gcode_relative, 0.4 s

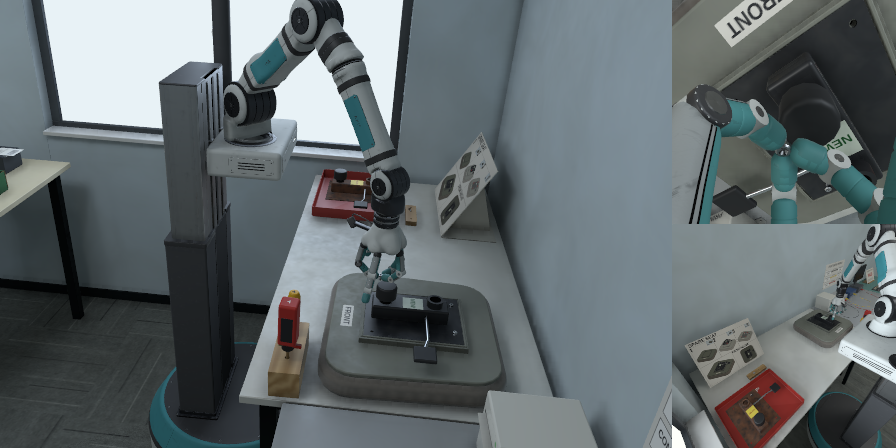R 448 -341 197, 0 0 -100, 100 1 0, 8, tips 0 -12 132, 105 -34 135, 7 10 132, -7 10 132, -107 -34 135. Base. Camera 393 -1548 948, -4 89 -45, 100 8 5

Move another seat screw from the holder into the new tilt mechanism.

G91 G1 X-8.6 Y-55.2 Z-56.1 A0.2 B-0.1 C-1.3 S5.6
